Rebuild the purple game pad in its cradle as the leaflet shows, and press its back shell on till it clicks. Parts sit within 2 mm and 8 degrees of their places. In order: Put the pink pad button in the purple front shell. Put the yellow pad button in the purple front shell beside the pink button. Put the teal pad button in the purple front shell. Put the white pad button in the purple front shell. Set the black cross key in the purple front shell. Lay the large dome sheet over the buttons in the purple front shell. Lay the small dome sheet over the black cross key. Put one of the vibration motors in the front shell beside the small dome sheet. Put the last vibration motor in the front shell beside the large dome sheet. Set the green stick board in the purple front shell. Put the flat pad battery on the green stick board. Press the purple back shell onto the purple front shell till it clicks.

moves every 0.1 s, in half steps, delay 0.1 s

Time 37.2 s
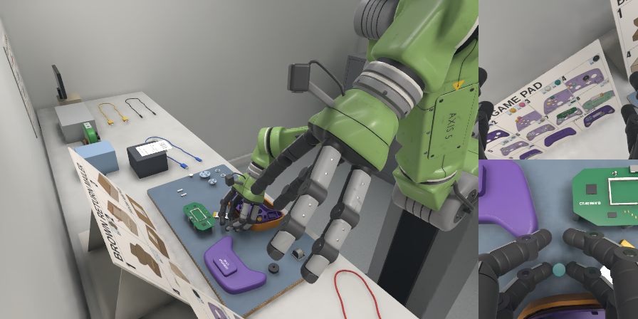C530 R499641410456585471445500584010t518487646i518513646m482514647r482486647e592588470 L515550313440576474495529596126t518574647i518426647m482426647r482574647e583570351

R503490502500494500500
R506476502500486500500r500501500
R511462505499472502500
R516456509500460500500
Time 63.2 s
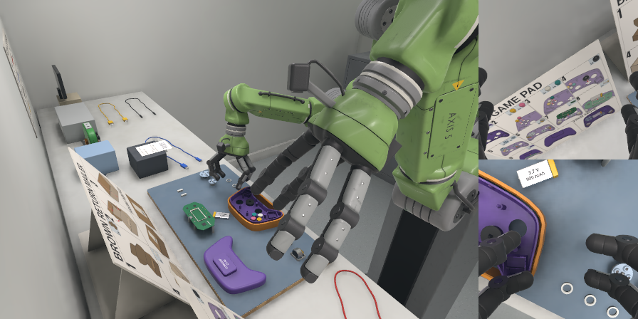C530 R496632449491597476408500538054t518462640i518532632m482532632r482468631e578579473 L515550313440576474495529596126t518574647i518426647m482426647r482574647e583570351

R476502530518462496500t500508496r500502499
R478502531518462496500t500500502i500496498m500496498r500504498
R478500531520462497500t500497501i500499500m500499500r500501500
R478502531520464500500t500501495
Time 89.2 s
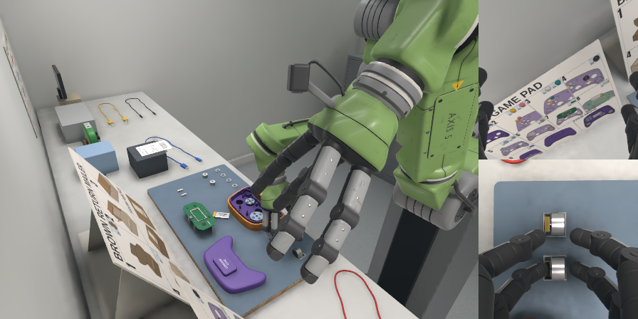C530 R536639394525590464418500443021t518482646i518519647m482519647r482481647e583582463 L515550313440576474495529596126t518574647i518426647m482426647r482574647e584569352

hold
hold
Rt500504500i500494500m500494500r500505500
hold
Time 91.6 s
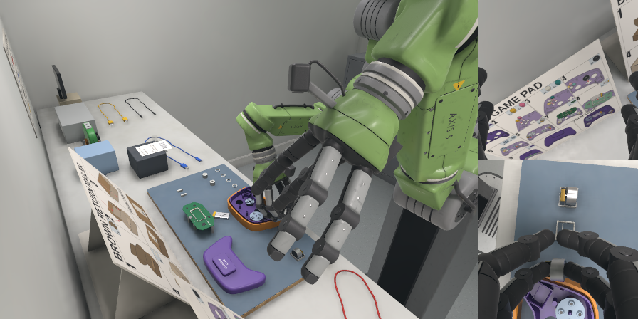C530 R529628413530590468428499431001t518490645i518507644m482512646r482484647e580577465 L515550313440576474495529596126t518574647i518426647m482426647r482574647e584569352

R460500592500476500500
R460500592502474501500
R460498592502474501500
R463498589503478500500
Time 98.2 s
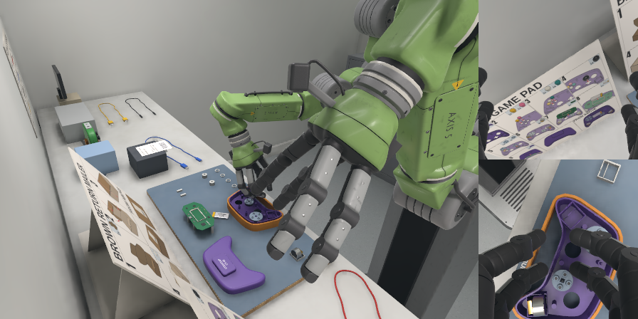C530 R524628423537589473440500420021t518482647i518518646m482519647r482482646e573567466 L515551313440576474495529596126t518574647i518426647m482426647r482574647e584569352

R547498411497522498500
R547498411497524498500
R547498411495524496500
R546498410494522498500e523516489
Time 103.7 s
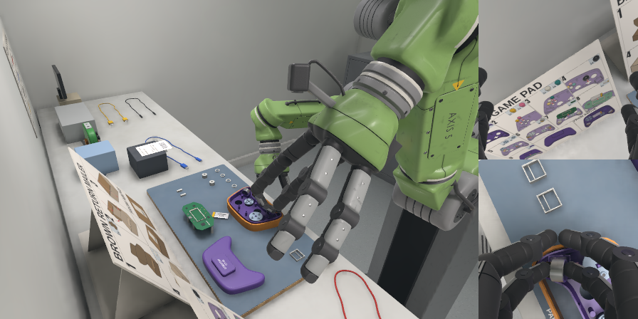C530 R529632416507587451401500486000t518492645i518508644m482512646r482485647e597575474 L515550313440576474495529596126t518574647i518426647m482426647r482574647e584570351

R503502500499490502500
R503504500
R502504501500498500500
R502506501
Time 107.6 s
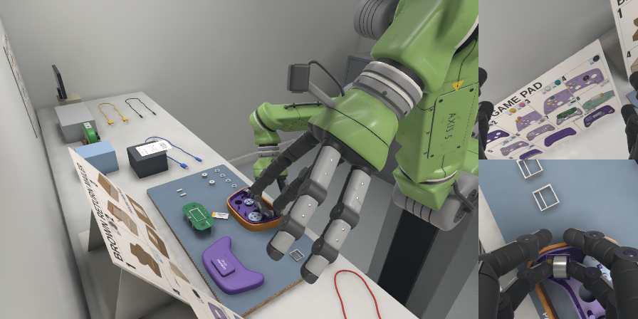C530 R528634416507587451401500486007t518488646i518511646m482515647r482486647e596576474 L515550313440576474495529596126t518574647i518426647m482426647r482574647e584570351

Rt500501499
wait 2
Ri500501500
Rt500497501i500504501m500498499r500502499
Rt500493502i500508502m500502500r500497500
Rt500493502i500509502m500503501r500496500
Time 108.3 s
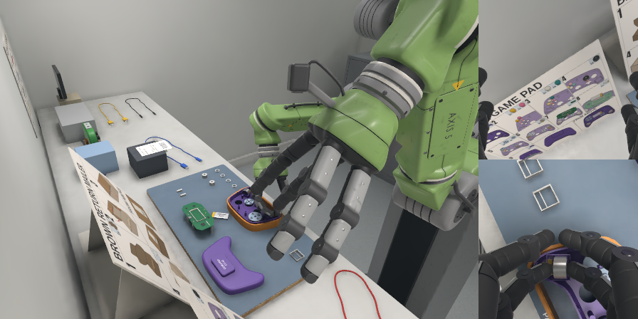C530 R528635416507587450401500486008t518487646i518511645m482515646r482485646e596576474 L515550313440576474495529596126t518574647i518426647m482426647r482574647e584570351

Rt500495501m500503501
hold
hold
hold
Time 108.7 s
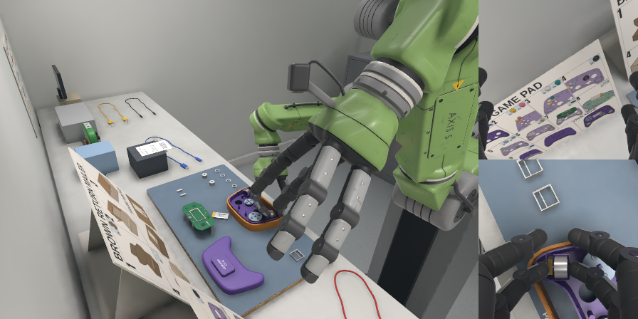C530 R528634416507587450401500486019t518482647i518518646m482517647r482482646e596576474 L515550313440576474495529596126t518574647i518426647m482426647r482574647e584570351

hold
R502488501
R502478501
R502478501
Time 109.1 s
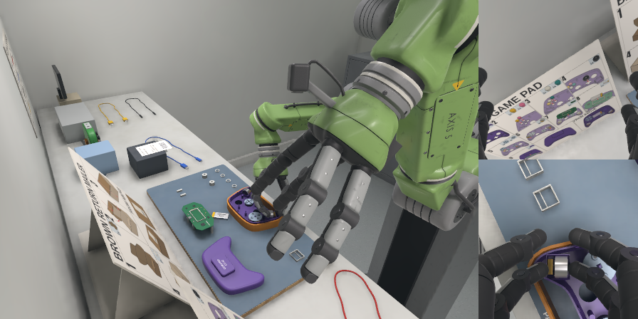C530 R528633416507587451401500486020t518482647i518518646m482518647r482482646e596575474 L515550313440576474495529596126t518574647i518426647m482426647r482574647e584570351

R502484501
hold
hold
hold
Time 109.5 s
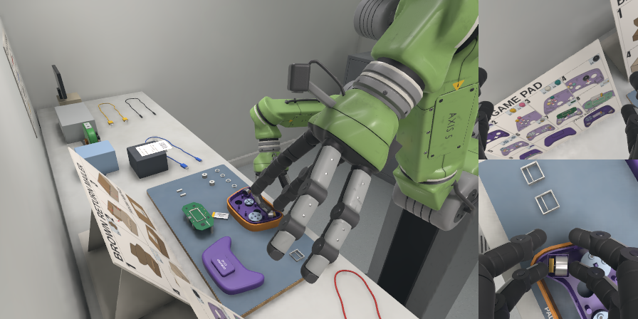C530 R528630416507587451401500486020t518482647i518518646m482518647r482482646e596575474 L515550313440576474495529596126t518574647i518426647m482426647r482574647e584570351

Rt500497501i500503501m500503501r500497501
R502498501t500484504i500516504m500516504r500484504
Rt500464505i500536505m500536504r500464505
Rt500455501i500548500m500548500r500452500
Rt500461496i500541496m500541496r500459496
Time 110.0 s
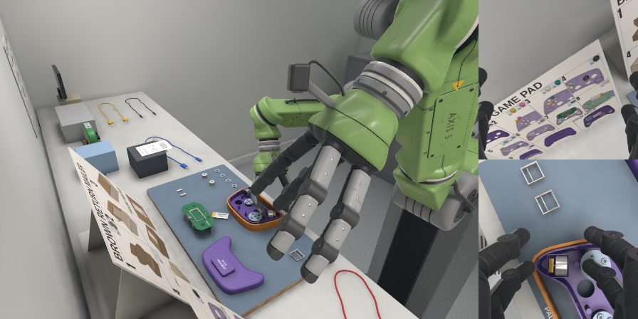C530 R528630416507587451401500486084t518449652i518549652m482549652r482451652e596574474 L515550313440576474495529596126t518574647i518426647m482426647r482574647e584570351

Rt500476495
hold
hold
Rt500499499
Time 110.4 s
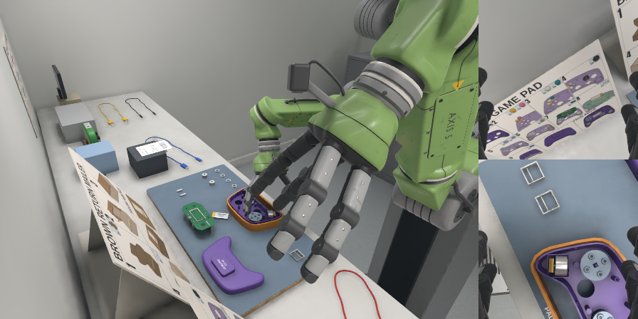C530 R528630416507587451401500486126t518425647i518573647m482573647r482427647e596574474 L515550313440576474495529596126t518574647i518426647m482426647r482574647e584570351

R499500502500502500500t500507500i500495500m500495500r500505500
R493500503500504500500t500513500i500489500m500490500r500511500
R483498500500510500500t500512500i500489500m500489500r500511500
R471498499500518500500t500509499i500490499m500490499r500511499
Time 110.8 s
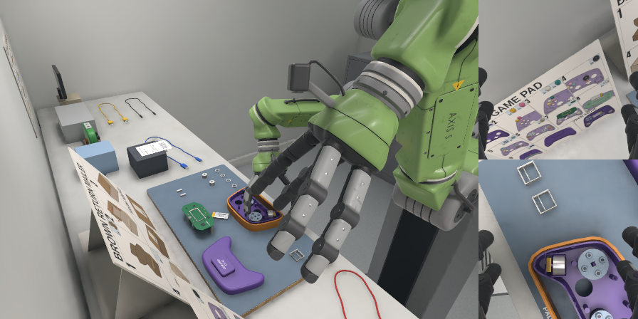C530 R526630416505587450401500490111t518437647i518563647m482564647r482436647e595575473 L515550313440576474495529596126t518574647i518426647m482426647r482574647e584570351

R461498499500524500500t500506499i500490499m500490499r500511499
R456498500500528500500t500505500i500489500m500490500r500511500
R452498498499530502500t500505500i500488500m500489500r500512500
R451498499499530502500t500507500i500488497m500488498r500513496
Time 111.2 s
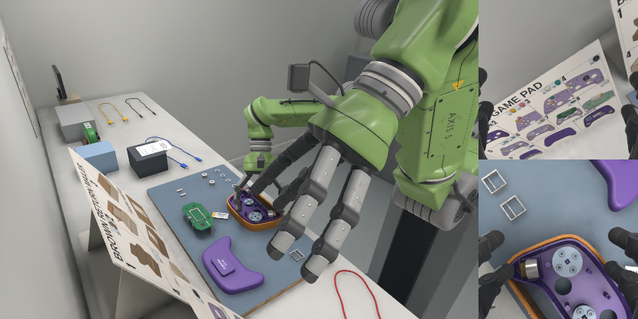C530 R516630415496587450400500510091t518444647i518551647m482552647r482449647e592575472 L515550313440576474495529596126t518574647i518426647m482426647r482574647e584570351

R451498499499530502500t500508500i500488494m500489496r500512493
R451498499500532500500t500508500i500487488m500488490r500511490
R451498499502532501500t500508498i500495493m500494493r500505493
R450498501500530503500t500509494i500496493m500496493r500504493
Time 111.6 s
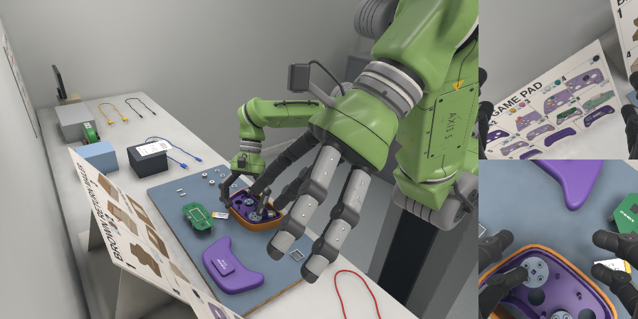C530 R504630415484587453405501532065t518454646i518535637m482537639r482464637e587575470 L515550313440576474495529596126t518574647i518426647m482426647r482574647e584570351

R450498501499530502500t500509491i500498496m500497494
R451500499500530500500t500505494i500498497
R451498499502530501500t500504494
R451498499500532503500t500504495
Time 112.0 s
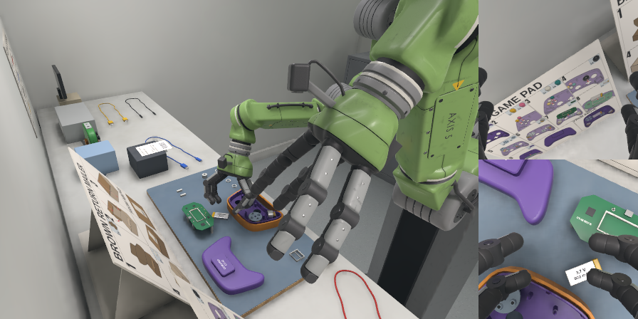C530 R493630415474587458415500553055t518463638i518534633m482534633r482466633e581575468 L515550313440576474495529596126t518574647i518426647m482426647r482574647e584570351

R452498502499532502500t500503499i500497499m500497499r500503499
R452498502499530502500t500502502i500495499m500495499r500505499
R452498502500530500500t500500499i500501500m500501500r500499500
R452498502502532501500t500501496m500502500r500498500
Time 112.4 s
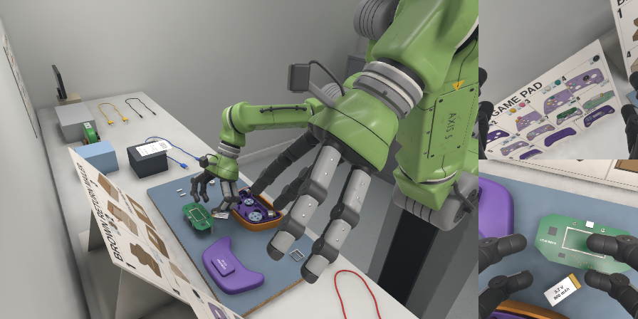C530 R480630415464587466432501573049t518466635i518532633m482532632r482468633e575574465 L515550313440576474495529596126t518574647i518426647m482426647r482574647e584570351

R454498501500530503500t500500497m500503501
R462498502499526502500i500501500r500499500
R472502502500520500500
R482506501500512500500
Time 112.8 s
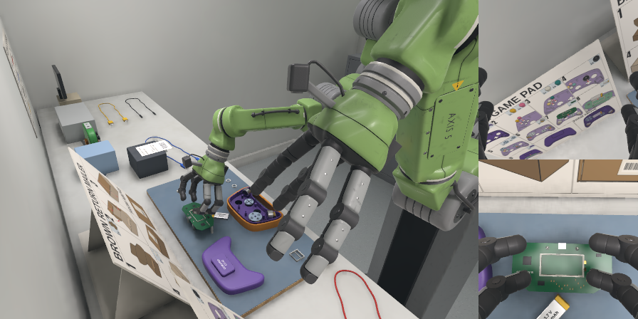C530 R472631415459587472445501584052t518466633i518534633m482534633r482466633e570573462 L515550313440576474495529596126t518574647i518426647m482426647r482574647e584570351

R490508503502506501500
hold
hold
hold
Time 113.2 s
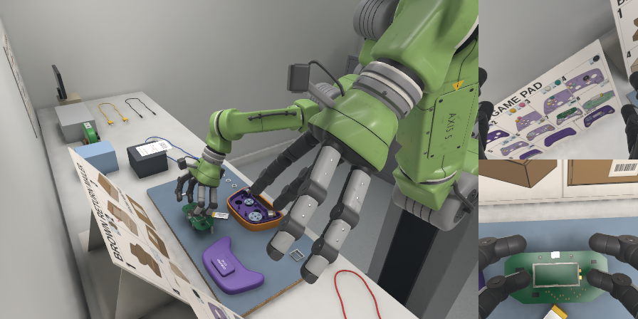C530 R471632415458587474447500585051t518466633i518534633m482534633r482466633e569573462 L515550313440576474495529596126t518574647i518426647m482426647r482574647e584570351

R503510500
R504520498
R504522498
R501518498
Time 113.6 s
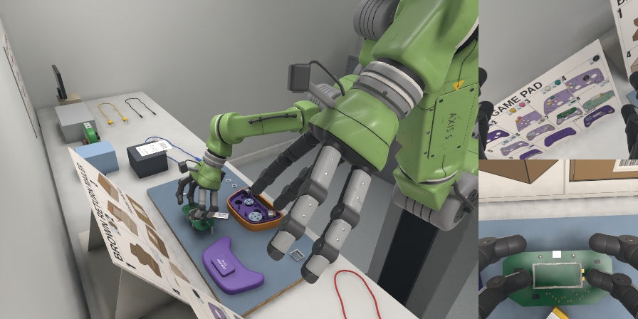C530 R471636415458587474447500585051t518466633i518534633m482534633r482466633e568574462 L515550313440576474495529596126t518574647i518426647m482426647r482574647e584570351

R502512501
R502506501
hold
hold
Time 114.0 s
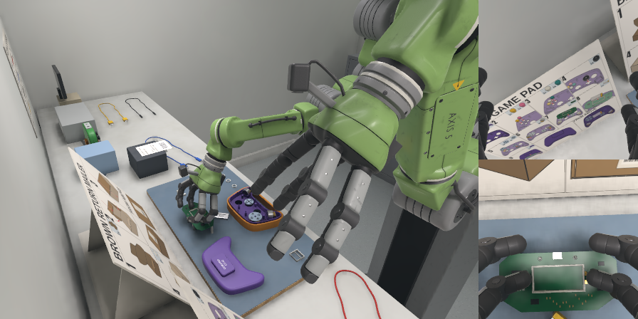C530 R471637415458587474447500585051t518466633i518534633m482534633r482466632e568574461 L515550313440576474495529596126t518574647i518426647m482426647r482574647e584570351

hold
R502506501t500503497i500497498m500497498r500503498
R502508501t500505497i500495498m500495498r500505498
Rt500505498m500495498
Ri500497499
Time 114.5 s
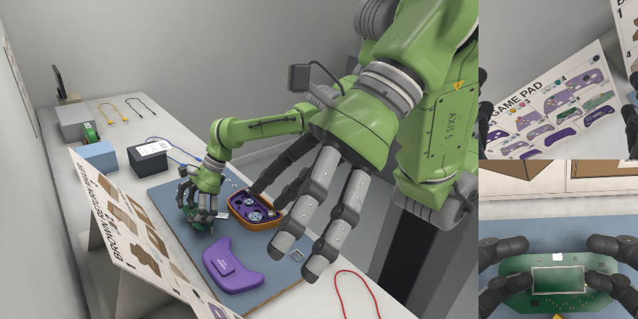C530 R471637414458587474447500585042t518471631i518529631m482530631r482469630e568574461 L515550313440576474495529596126t518574647i518426647m482426647r482574647e584570351

Rm500499500r500500501
Rm500498500r500503500
Rm500497500
Rr500504500
Rm500496500
Rr500504500
Rr500505500
R505496504m500495499
R505484504
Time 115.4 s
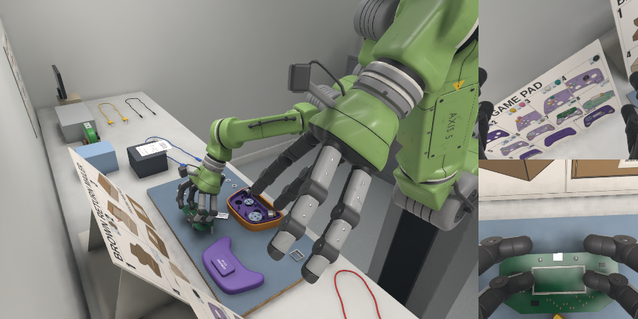C530 R471637415458587474447500585041t518472631i518529631m482530631r482470632e568574461 L515550313440576474495529596126t518574647i518426647m482426647r482574647e584570351

R500472503r500506499
R503462502m500494498r500506498
R520466507
R541472512r500507497
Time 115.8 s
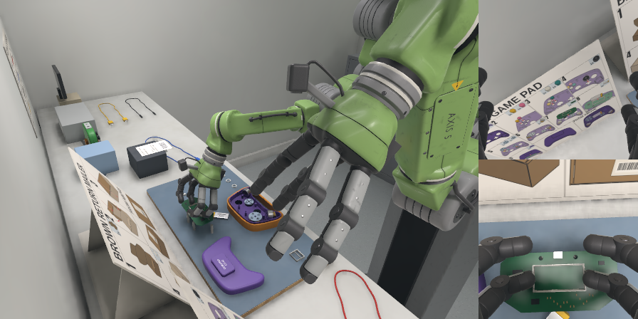C530 R472631415458587474447500585041t518472631i518529631m482530631r482470632e570573462 L515550313440576474495529596126t518574647i518426647m482426647r482574647e584570351

R578484522m500493498
R611494531
R626500535498502499500m500492497e614514548 Le499500502
R621500534r500508497
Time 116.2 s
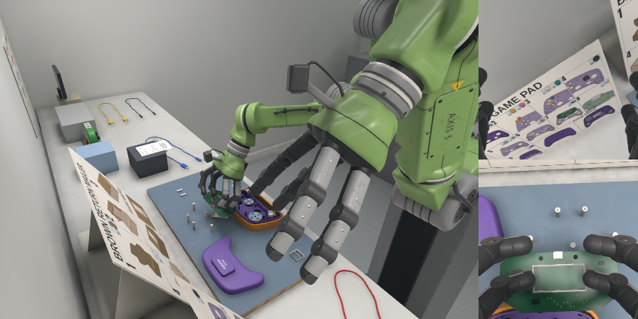C530 R493629421457586474447500585041t518472631i518529631m482530632r482470632e590575470 L515550313440576474495529596126t518574647i518426647m482426647r482574647e584569352

R592508527500502500500r500508496
R556518518
R525522506m500491496r500509496
R507518500r500509496
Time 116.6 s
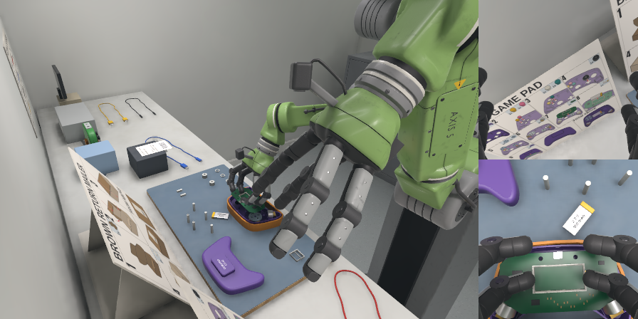C530 R507632425457586474448500586041t518472631i518529631m482530631r482470631e603575476 L515550313440576474495529596126t518574647i518426647m482426647r482574647e584569351

R502510501m500490496
Rm500490496r500510496
hold
Rm500489496
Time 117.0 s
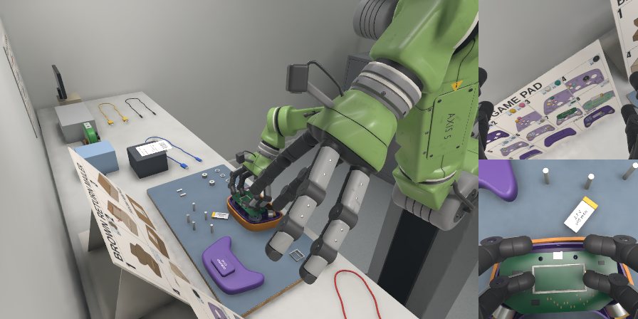C530 R507633425457586474448500586041t518472631i518529631m482530631r482470631e603575476 L515550313440576474495529596126t518574647i518426647m482426647r482574647e584569352

R502498501m500489495r500511496
Rm500488495
hold
R503506502498500503500
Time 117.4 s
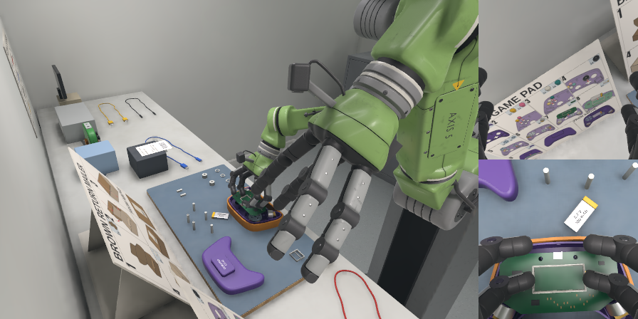C530 R507633424457586474448500585041t518472631i518529631m482530631r482470631e603575476 L515550313440576474495529596126t518574647i518426647m482426647r482574647e584569352

R505512504495502506500m500487495r500512496
R504512505495502506500r500512495
R504510505497500508500m500487494r500513495
R503508502m500486494
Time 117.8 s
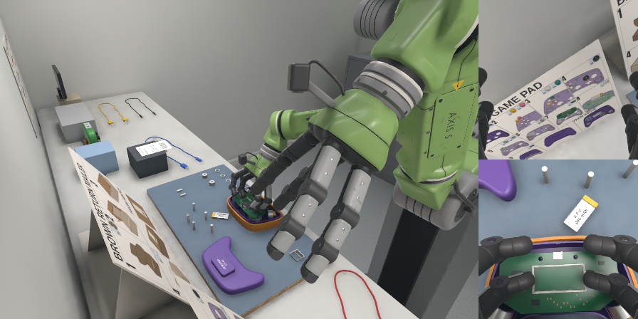C530 R507636425453583472449500586041t518472631i518529631m482530631r482470631e605577478 L515550313440576474495529596126t518574647i518426647m482426647r482574647e584569352

R503504500498500503500
R502502501r500514495
hold
Rm500485494
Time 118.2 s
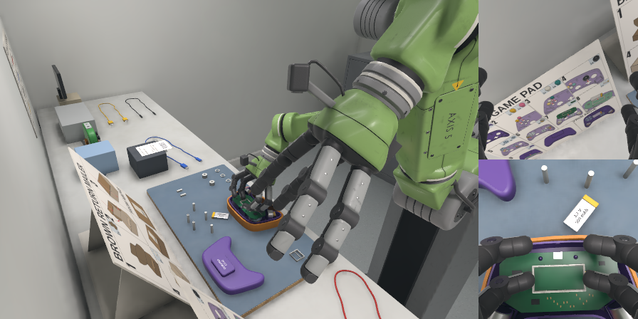C530 R507636425452583471449500586041t518472631i518529631m482530631r482470631e606577478 L515550313440576474495529596126t518574647i518426647m482426647r482574647e584569352

Rr500515494
Rt500497500i500503500m500488494r500511495
Rt500494503i500506503m500491498r500509499
Rm500491499r500508500
Rm500492499
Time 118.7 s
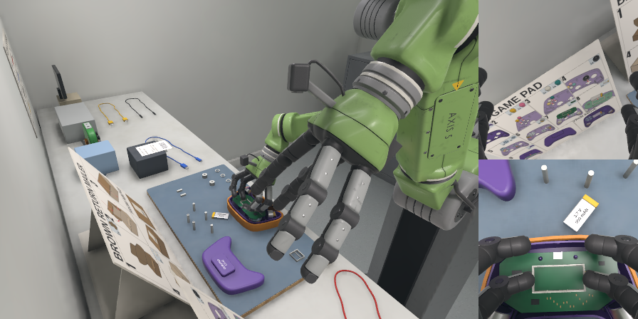C530 R507636425452583471449500586050t518467633i518533633m482530631r482470632e606577478 L515550313440576474495529596126t518574647i518426647m482426647r482574647e584569352

Ri500501501m500493500r500507500
Rm500494499r500506499
Rm500495499r500505499
Rm500496499r500504499
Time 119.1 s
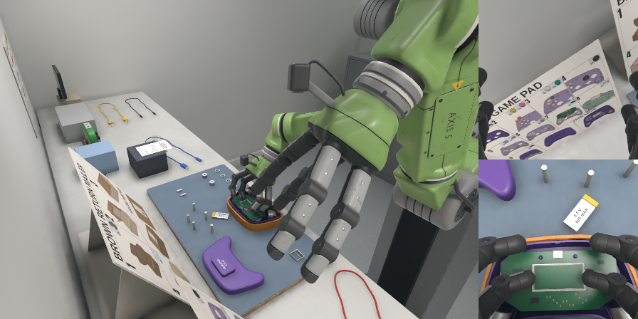C530 R507636425452583471449500586052t518466634i518534634m482529633r482470633e606577478 L515550313440576474495529596126t518574647i518426647m482426647r482574647e584570352

Rm500497500r500503499
Rm500498500r500502499
Rm500499500
Rm500500499r500501499
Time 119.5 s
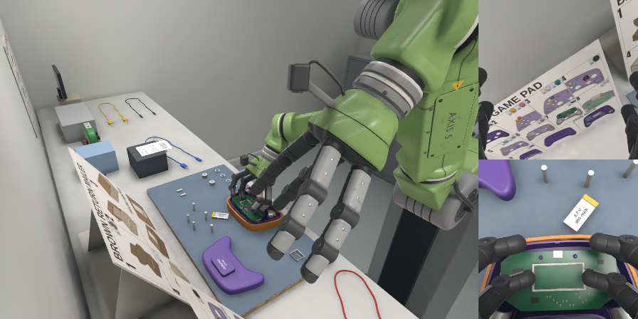C530 R507636425452583471449500586052t518466634i518534634m482530633r482470633e606577478 L515550313440576474495529596126t518574647i518426647m482426647r482574647e584570352

Rm500501500r500500499
R502498501m500502500r500499500
R502496501m500503501r500497500
R502494501m500503501r500496501
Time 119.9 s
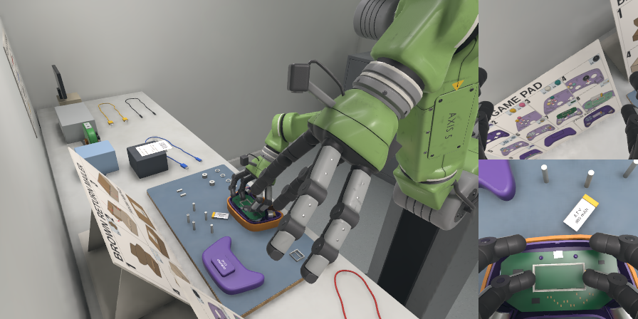C530 R507636425452583471449500586052t518466634i518534634m482531633r482470633e606577478 L515550313440576474495529596126t518574647i518426647m482426647r482574647e584569352

R502490501m500503501
R502488501m500502500
R502488501
R502490501r500499500
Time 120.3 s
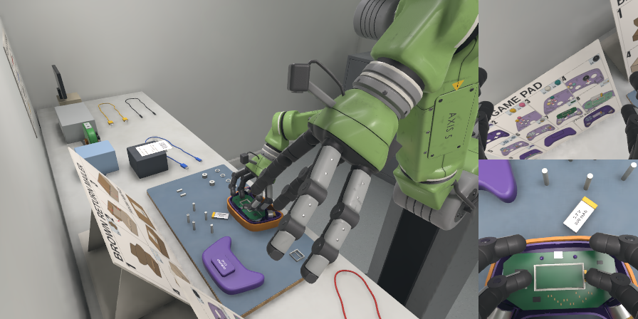C530 R507634425452583471449500586052t518466634i518534634m482534634r482467634e606576478 L515550313440576474495529596126t518574647i518426647m482426647r482574647e584570352

hold
hold
hold
R499500502501492498500t500506497i500494497m500495497r500505497
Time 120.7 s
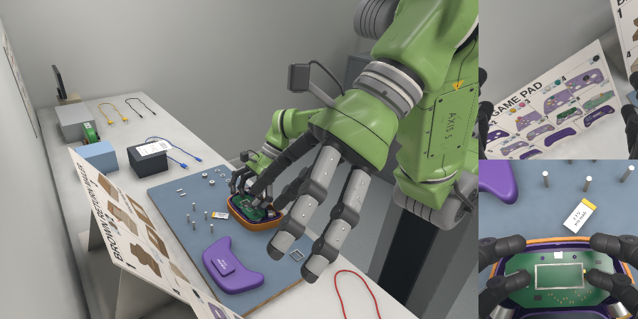C530 R507633425452583471449500586052t518466634i518534634m482534634r482466633e606576478 L515550313440576474495529596126t518574647i518426647m482426647r482574647e584569352

R494500501504480495500t500511497i500489497m500489497r500511497
R490498500506460492500t500501499i500498500m500498500r500502500
R486498499511442488500t500501498i500496497m500495497r500505497
R480498500515428489500t500498499i500496499m500496499r500504499
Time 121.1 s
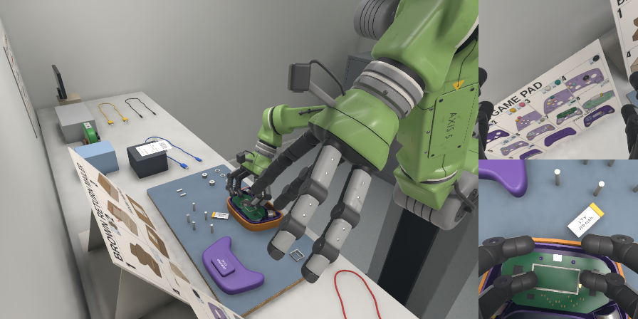C530 R505634424469588463423500563040t518471631i518527631m482527631r482473631e599576475 L515550313440576474495529596126t518574647i518426647m482426647r482574647e584570352

R477498501518418489500t500506499
R476498500520414490500t500505500i500498500m500498500r500502500
R477498498522412494500t500506498i500496498m500496498r500504498
R478498499524414498500t500502500i500499500m500499500r500501500
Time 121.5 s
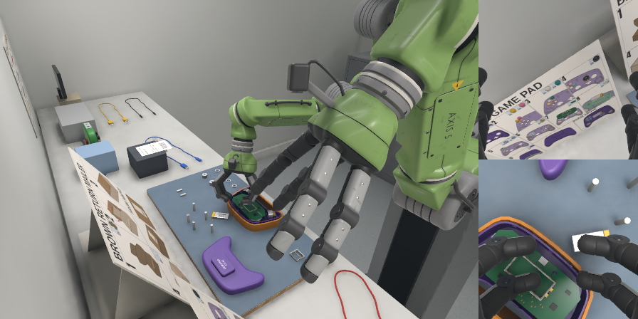C530 R501634424495594465401500512031t518476630i518523630m482523630r482477630e578573468 L515550313440576474495529596126t518574647i518426647m482426647r482574647e584570352

R480496500524414500500t500499500i500497500m500497500r500502500
R478496499522414506500t500499501i500500501m500501501r500499501
R478496499522414511500t500501500i500498500m500498500r500502500
R478498499521414512500i500501501m500501501r500499501
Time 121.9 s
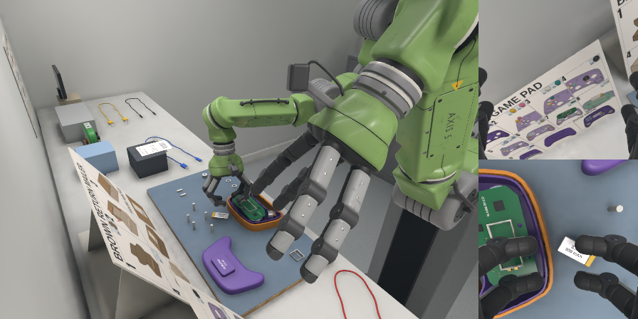C530 R496634424509598484414499449029t518477630i518522630m482522630r482478630e564569462 L515550313440576474495529596126t518574647i518426647m482426647r482574647e584570352

R478498499518414516500
R478498499514414518500t500500501
R478500499511416518500i500501500
R481512499505422514500
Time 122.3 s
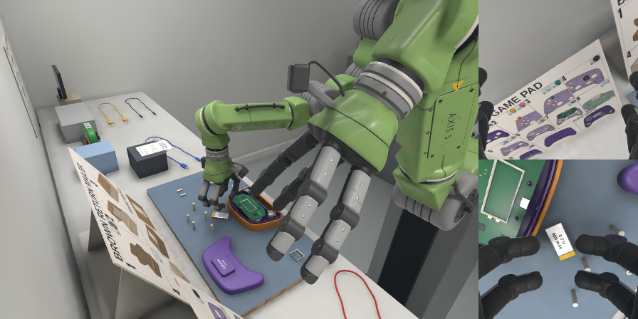C530 R490634424501600500469500405029t518477631i518523631m482522631r482477631e560571457 L515550313440576474495529596126t518574647i518426647m482426647r482574647e584569352

R484524501501434506500
R489528502500452500500
R493524500500470500500
R497514500499486502500
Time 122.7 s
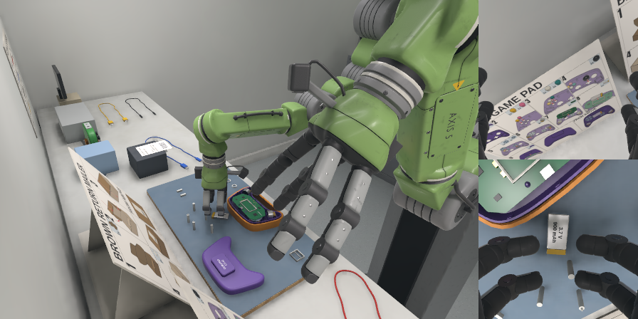C530 R488640424501600500499500400029t518477631i518523631m482522631r482477631e558573456 L515550313440576474495529596126t518574647i518426647m482426647r482574647e584569352

hold
R503500502
hold
hold
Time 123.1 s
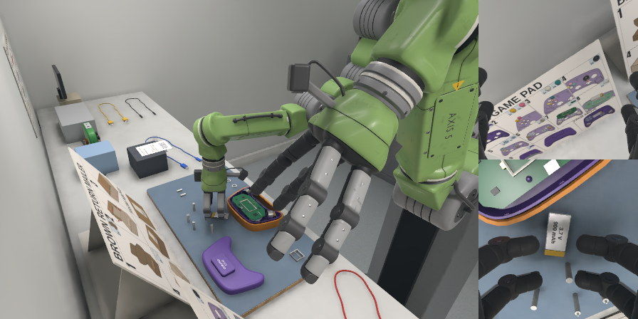C530 R488640424500600500501500400029t518477631i518523631m482522631r482477631e558574456 L515550313440576474495529596126t518574647i518426647m482426647r482574647e584569352

R503504500500498500500
R504510498500496500500
R504516498500496500500
R502522501
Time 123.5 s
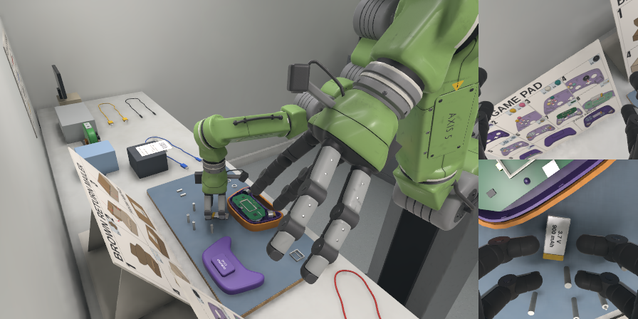C530 R488643423500600500503500400029t518477631i518523631m482522631r482477631e558575456 L515550313440576474495529596126t518574647i518426647m482426647r482574647e584569352

R502524501
R502520501
R502516501
R503512502
